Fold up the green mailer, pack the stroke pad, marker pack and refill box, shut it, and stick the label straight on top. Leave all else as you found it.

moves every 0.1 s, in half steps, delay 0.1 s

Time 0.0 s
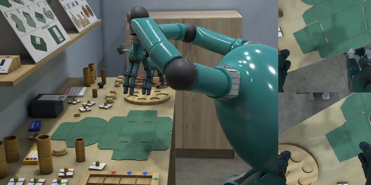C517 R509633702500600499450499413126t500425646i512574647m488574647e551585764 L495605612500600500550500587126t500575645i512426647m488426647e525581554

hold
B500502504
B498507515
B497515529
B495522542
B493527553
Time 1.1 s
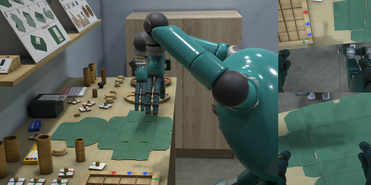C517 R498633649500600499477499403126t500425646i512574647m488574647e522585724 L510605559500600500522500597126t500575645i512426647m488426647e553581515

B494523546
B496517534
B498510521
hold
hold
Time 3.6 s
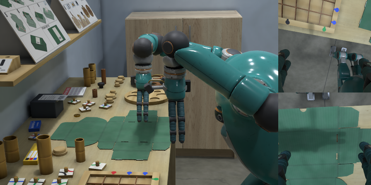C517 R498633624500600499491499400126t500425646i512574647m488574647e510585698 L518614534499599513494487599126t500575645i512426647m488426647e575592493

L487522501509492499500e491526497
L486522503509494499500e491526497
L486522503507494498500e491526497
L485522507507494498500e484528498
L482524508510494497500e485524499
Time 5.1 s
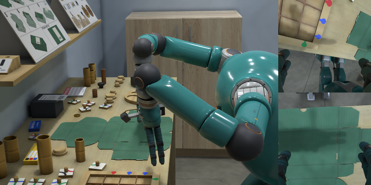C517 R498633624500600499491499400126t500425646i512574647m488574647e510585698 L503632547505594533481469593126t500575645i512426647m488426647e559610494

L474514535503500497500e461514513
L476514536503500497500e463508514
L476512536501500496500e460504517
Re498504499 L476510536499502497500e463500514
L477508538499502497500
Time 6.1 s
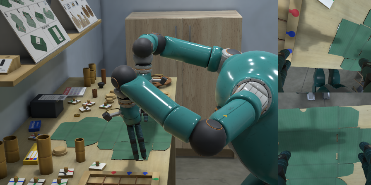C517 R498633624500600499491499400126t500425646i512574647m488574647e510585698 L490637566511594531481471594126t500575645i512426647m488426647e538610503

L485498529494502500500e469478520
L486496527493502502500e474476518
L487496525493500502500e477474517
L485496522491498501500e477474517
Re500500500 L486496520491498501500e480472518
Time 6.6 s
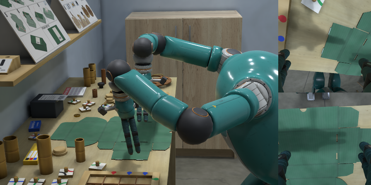C517 R498633624500600499491499400126t500425646i512574647m488574647e510585698 L486636574511597524482478596126t500575645i512426647m488426647e530604508

L487494517492498504500e486470516
L489492513492498504500e488470515
L489490513490498503500e488470515
L490492511490498503500e488474515
L490492509492498504500e491476514
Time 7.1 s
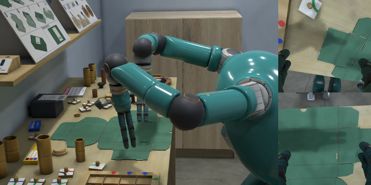C517 R498633624500600499491499400126t500425646i512574647m488574647e510585698 L482634578508599514481487597126t500575645i512426647m488426647e525594514

L492492505492498504500e493474512
L492490504492498504500e496474511
L492490504492496504500e496474511
L493492502492496504500e499476508
L491492501494496504500e499478508
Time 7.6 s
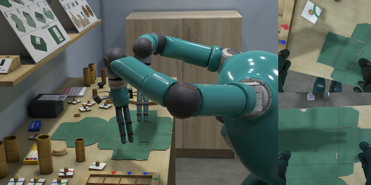C517 R498633624500600499491499400126t500425646i512574647m488574647e510585698 L480632579505600508479493597126t500575645i512426647m488426647e523589516

L494492500494496504500e499480508
L494492498494498504500e500484506
L496494499495498502500e500484506
L496494499495498502500e500484506
L496494499497498503500e500486506
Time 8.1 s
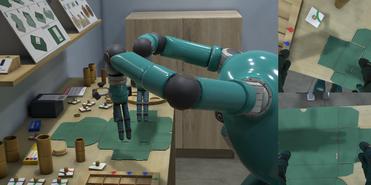C517 R498633624500600499491499400126t500425646i512574647m488574647e510585698 L478630578502600502476498597126t500575645i512426647m488426647e523584518

L496496499497498501500e500490504
L499496497497498501500e501492503
L498496499e501492503
Le502494501
L500500500
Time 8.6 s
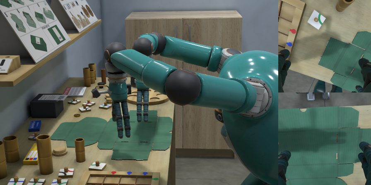C517 R498633624500600499491499400126t500425646i512574647m488574647e510585698 L478629578500600500475500597126t500575645i512426647m488426647e524580519

hold
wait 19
R511504510499522504500t500505500i500495500m500495500 L500506523t500495500i500505500m500505500
R522508521495544509500t500512500i500488500m500488500 L500512547t500488500i500512500m500512500
R524510526494552511500 L500516558t500488500i500512500m500512500
R524510526495554509500t500510499i500489499m500489499 L501516556t500490500i500511500m500511500
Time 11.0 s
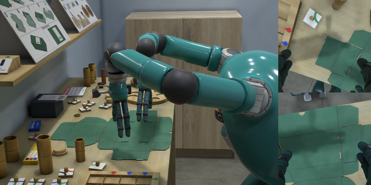C517 R501634627496600497470496405116t500433646i512566647m488566647e511584703 L478630584500600500475500597116t500567646i512434647m488434647e519581524

R525510524495554509500t500507499i500489499m500489499 L499516553t500493500i500511500m500511500
R525510524495552509500t500506500i500489500m500489500 L499514555t500494500i500511500m500511500
R525510524494552511500t500506500i500488500m500488500 L500514558t500494500i500511500m500511500
R525510524494554511500t500506500i500487497m500487497e511482521 L501516556t500494499i500511499m500511499
R523510524493554508500t500507500i500488494m500488494e512480519 L499516553t500493500i500511495m500511495
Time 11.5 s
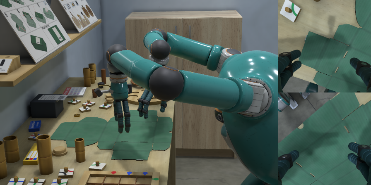C517 R507637634485599497429487431089t500444646i512549647m488549647e514581711 L478635600500600500475500597089t500556646i512450647m488450647e511582534

R523508524493552508500t500508500i500487488m500487488 L499514553t500492499i500512490m500512490
R525510524495552509500t500509500i500489487m500489487 L501516556t500492500i500513485m500513485
R525510524495554509500t500509496i500496493m500496493 L501516554t500491496i500505492m500505492
R524510522495554509500t500510492i500497495m500497495 L500516551t500491492i500504493m500504493
R524510522494554511500t500510489 L499516549t500491490i500502497m500502497e485498541
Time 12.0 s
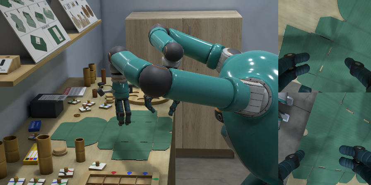C517 R513639640477597500407478470061t500454645i512532633m488532633e516578713 L478639613500600500475500597062t500546645i512467634m488467634e506583544

R523512524494552511500t500510489i500501500m500501500 L499520542t500491489
R525514524495552509500t500509497i500497498m500497498 L499520536499500502500t500496494
R522520521495548507500t500497502i500500499m500500499 L500524530t500497495
R517528517495540507500t500499499e498498489 L500526523t500498497
R513536511496530505500t500501497i500498499m500498499 L501526515t500499501i500501499m500501499
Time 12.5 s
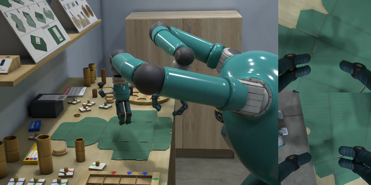C517 R519643646471595509406470518046t500467635i512531631m488531631e516576712 L478644624500600499475500597049t500535632i512469631m488469631e502584553

R510542508497520503500t500509494i500494498m500494498 L501526509t500498502i500503499m500503499
R505544504499510502500t500502497i500499500m500499500 L500528504t500499499i500499500m500499500
R502540501t500499498i500502501m500502501 L500528500i500499500m500499500
R500526500t500497499 L498518499
hold
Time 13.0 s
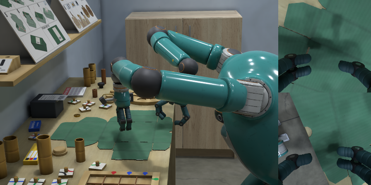C517 R522655648469594512412467533044t500469630i512530630m488530630e513581709 L478652626500600499475500597046t500532630i512469630m488469630e501588555

Ri500501500m500501500
hold
R500500500499500497500 L500502500
R497508503497500490500 L502512501
R495518507493498485500 L504526501
R495522507493498485500 L502530501501498498500
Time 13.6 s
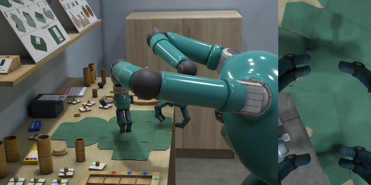C517 R521656648472595511411470533046t500468630i512531631m488531631e513583711 L478653626500600500475500597046t500532630i512469630m488469630e500588555

R496520505496500488500 L501528503
R499518502497500490500 L500524500
R500516500 L500520500
R500512500 L500512500
hold
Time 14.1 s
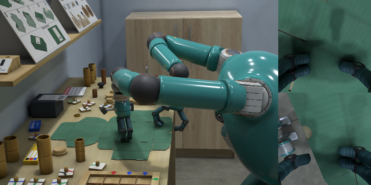C517 R521661649482598507408480534046t500468630i512531630m488531630e514588717 L478660627500600500474500597046t500532629i512469630m488469630e500592556

Li500500501m500500501
hold
R500506500 L500506500
R496500500 L500514500
R490494503i500500502m500500502 L500520500
R487494501 L500522500
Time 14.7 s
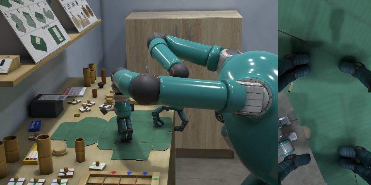C517 R520661649482598507408480534047t500468630i512531630m488531630e514588717 L478660627500600500474500597046t500532629i512469630m488469630e500592556

R489496500i500500501m500500501 Li500500502m500500502
R493496502i500500499m500500499
R496494500 Lt500501501
R496494500 Lm500500503
R496494500 Lt500501502i500500503
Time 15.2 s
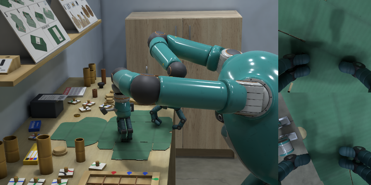C517 R519659650482598507408481534047t500467630i512531630m488531631e514587718 L478661627500600500474500597047t500532629i512468629m488468629e499592556

R494494500
R494494500
R493494502501500503500 Li500500503m500500503
R493492502t500502499
R494488500502500505500 Li500500503m500500503
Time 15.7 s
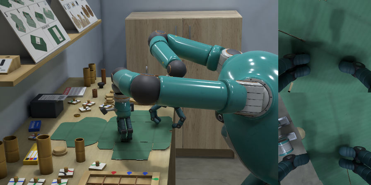C517 R518658650481598507408480533049t500465630i512531630m488531630e515586718 L478660627500600500474500596046t500532629i512469630m488469630e499592556

R492482499502500507500t500503498e504478489
R492478499503500510500t500504498 Li500500503m500500503
R492478499504502512500t500505498
R493486497503500510500 Lm500500503
R494494498
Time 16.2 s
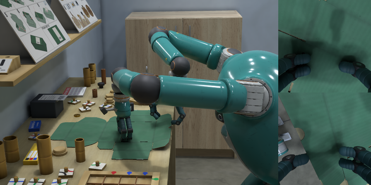C517 R517653650473596510410471532049t500465630i512531630m488532630e515581715 L478660627500600499474501596046t500532630i512469630m488469630e499592556

Rt500506497
Rt500507497 Li500499503m500499503
R494496500
R491490501 Lm500499504
R487484501500498500500t500506498 L501524498502500501500
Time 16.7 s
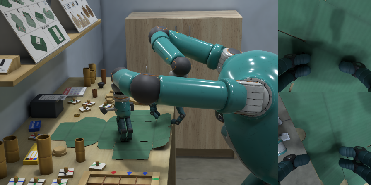C517 R517653650473596510410471532048t500467630i512531630m488532630e515581715 L478660627500600499474501596046t500532630i512469631m488469630e499592556

R485482499500496500500 Lm500498504
R484482498498494499500t500505499
R482480497498494499500t500505499 Li500498503
R477480498499494497500 Lm500497503
R474480497498492493500
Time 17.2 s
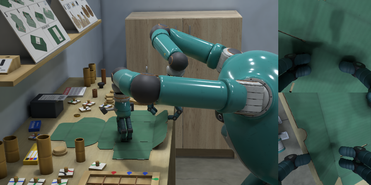C517 R513648650473596509408472527046t500468630i512531630m488531630e517579718 L478660627499600500473500596046t500533630i512469631m488470631e499592556

R469484497496492488500t500504499 Lm500496503
R462486499495490485500 Li500497502
R458490499495490485500
R458496499495490483500t500503500 Lm500495503
R458504499497490484500 Lt500501501
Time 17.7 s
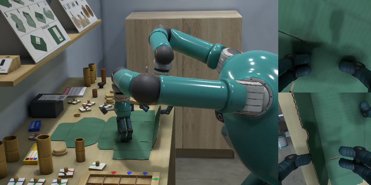C517 R506644650486599503403486518046t500469629i512531630m488531630e518582723 L478660627499600500473500596046t500532630i512469630m488470630e499592556

R460512498499490491500 Lt500501502
R465520498499490497500t500502501 L501522498501500498500i500497503
R468522499500490500500t500501501 Lt500500502m500495504
R470520502500490500500t500501501
R472518500500492500500 Lm500495503
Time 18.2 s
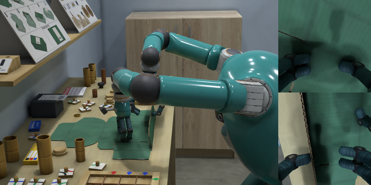C517 R497647650490600501401490509046t500468630i512531630m488532630e517586723 L478660627500600500473500596046t500532630i512469631m488469631e499592556

R474520501501492503500 Li500497502
R477520500t500501500 Lt500501501m500495503
R480518501500498504500
R483516500500500506500t500500501e500500500 Lt500502501m500495503
R487514501501500509500
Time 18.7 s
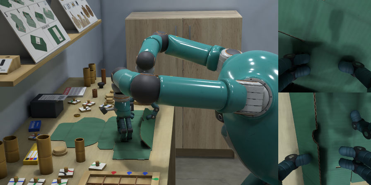C517 R492651650487599501401487505046t500469630i512531630m488532630e516588722 L478660627500600500473500596046t500531630i512468631m488469631e499592556

R491510501
Rt500500501
hold
R494508500t500500502
R496508500500500500500
R500502500499498497500 Li500498502
R506496500500498494500 Lm500494503
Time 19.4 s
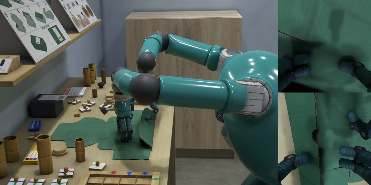C517 R492651650485599501401485505047t500467630i512531630m488532630e516587722 L478660627500600500473500596046t500532630i512468631m488469630e499592556

R521492501500500494500
R539492499500502494500
R549496499500504496500
R552500498501506498500t500501500
R550506497501502498500
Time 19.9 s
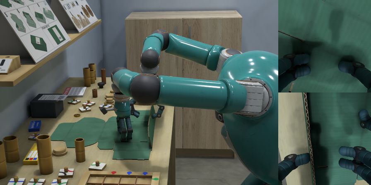C517 R501649650490600501401490506047t500467632i512531630m488532630e517586723 L478660627500600500473500596046t500532630i512468630m488469630e499592556

R542512496501498498500t500500499 Lt500503501
R524512498t500500498
hold
Lt500502502
hold
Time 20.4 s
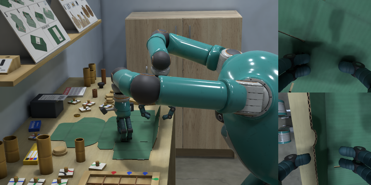C517 R509650649491600501401491506047t500468630i512531630m488532630e517586723 L478660627500600500473500596046t500532630i512468630m488469630e499592556

hold
hold
Li500498503
R496502499
hold
Lm500493504
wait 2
Rt500503500i500495500m500495500
Lt500503502
Rt500503500
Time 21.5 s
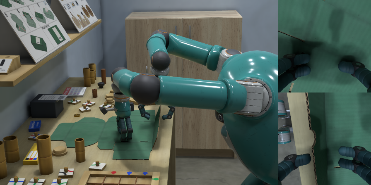C517 R509650649491600501401491506044t500469630i512530630m488530630e517586723 L478660627500600500473500596046t500532630i512468630m488469630e499592556

Rt500506500i500495500m500495500
Ri500495500m500495500
Ri500495500m500495500 Li500499503
Rt500503499i500495500m500495500
Ri500495500m500495500
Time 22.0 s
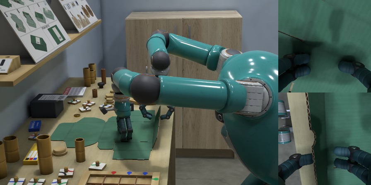C517 R509650649491600501401491506030t500475630i512522630m488522630e517586723 L478660627500600500473500596046t500532630i512468631m488469630e499592556

Rt500503500i500495500m500495500
Rt500503500i500495500m500495500
Rt500504500i500495500m500495500
Rt500504500i500495500m500495500
Rt500504500i500495500m500495500
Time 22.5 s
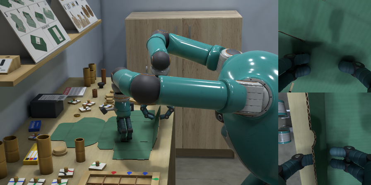C517 R509650649491600501401491506019t500479629i512516630m488516630e517586723 L478660627500600500473500596046t500532630i512469631m488469631e499592556

Rt500504500i500495500m500495500
Rt500499500i500495500m500495500
Ri500495500m500495500 Lm500492504
Ri500495500m500495500 Li500498502
Ri500495500m500495500 Lt500503501
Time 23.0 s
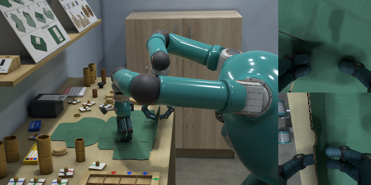C517 R509650649491600501401491506011t500480630i512509630m488509630e517586723 L478660627500600500473500596046t500532630i512469631m488469631e499592556

Rt500504499i500499500m500499500
Rt500510496i500496497m500496497
Rt500508500i500498500m500498500 Lt500503502
Rt500506498i500496498m500496498
Rt500508495i500493496m500493496
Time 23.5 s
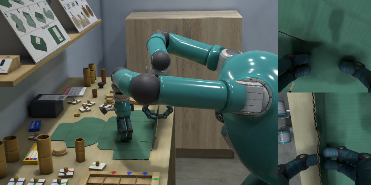C517 R509650649491600501401491506001t500487629i512505629m488504629e517586723 L478660627500600500473500596046t500532630i512468631m488469631e499592556

Rt500512491i500489493m500489493
Li500499502
Rt500513492i500487493m500488493
hold
Rm500488493
L501502496
R500502500499498497500 L501466496
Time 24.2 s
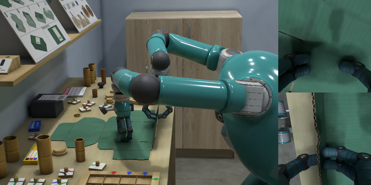C517 R508650649490600501401490506000t500487628i512504630m488503630e517586723 L478660627500600500473500596046t500532630i512468631m488469630e499592556

L501430496t500501501m500496502
L503408497502502501500t500497499i500502499m500506498e514452492
L506424477502508501500t500493497i500505498m500510496e518460475
Re501494498 L513454447504520500500t500491496i500507497m500511496e524482441
R507502498 L518482423506528500500e531500416
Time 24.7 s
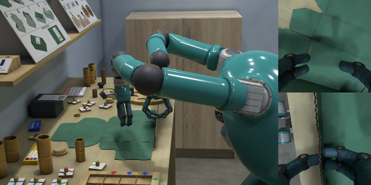C517 R508650649491600500401491506000t500488628i512503630m488503629e517586724 L479644625500600501476499597046t500532631i512469632m488467632e502584553

R521502495500502500500 L521494416508530501500t500504500i500498500m500498500e540502410
R532502495500504500500 L523498415508530501500
R534502494501504498500 L522498417506530500500
R525502495 L517500436504524500500
R513502499 L507502469
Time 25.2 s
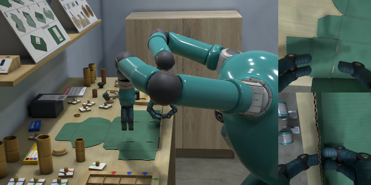C517 R514650648491600501401491508000t500488628i512503630m488503630e517584722 L485641603500600508503492600045t500532629i512470631m488470631e514585529

Li500499500
L499500502
R500504500
hold
Rt500507496i500494496m500494496
Rt500500501i500499500m500499500
R500502500t500498500i500501500m500501500
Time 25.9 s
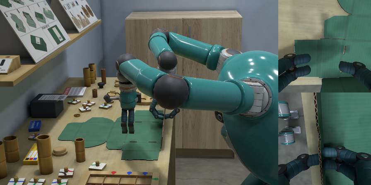C517 R515650648491600501401491508000t500488628i512503630m488503629e517584722 L486641599501600509508491599047t500533629i512469631m488469631e516585525

Rt500497500i500503500m500503500
Rt500496500i500504500m500504500
R498502499t500492500i500513500m500513500
Rt500483501i500517500m500517500
Rt500481505i500520501m500520501
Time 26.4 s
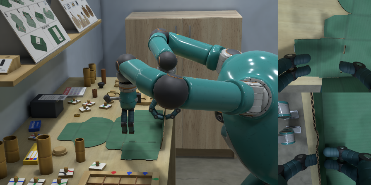C517 R515650648492600501401492508008t500482629i512507630m488507630e517584722 L486641599501600509508491599047t500533629i512469631m488469631e516585525

Rt500487503i500518501m500518501
Rt500495501
Rt500501498
hold
hold
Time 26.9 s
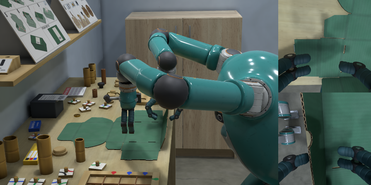C517 R515650648492600501401492508047t500466631i512530631m488530630e517584722 L486641599501600509508491599047t500533629i512469631m488469631e516585525

Rt500501499
R503490499
R505470498
R504454506500492500500
R501452522500478500500
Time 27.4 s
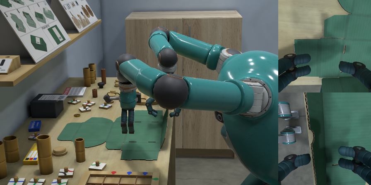C517 R516646647492600501401492507046t500468629i512531631m488531630e517583722 L485641599501600509508491599047t500533629i512469631m488469631e516585525

R494462540501462498500
R486480555501446498500
R481492561501440496500 L504498495
R480496565503438497500e538514563 L510496485
R480494565503436499500e542510558 L513494477
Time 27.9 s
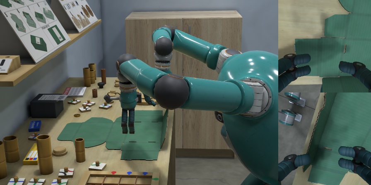C517 R513639661494600498407493464046t500468629i512531631m488531630e524583735 L486641598501600509508491599047t500533629i512469631m488469631e517585525

R481494563501436498500 L513492475
R479496563501436496500 L515492478
R478496564501436498500 L515492478
R479496563500436500500 L515494476
R481496563500436500500 L515494476
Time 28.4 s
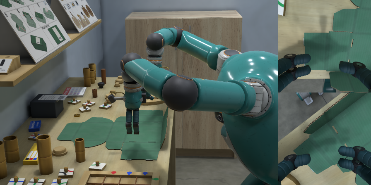C517 R507637680497600494448494415046t500468629i512531631m488531630e538588751 L491639591501600509508491599047t500533629i512469631m488469631e523585518

R480496561498436499500 L515494476
R478498560497436501500e537504527 L515494476
R483500547497450501500e529500519 L511496481
R492500522
R499500504500494500500 L501500498
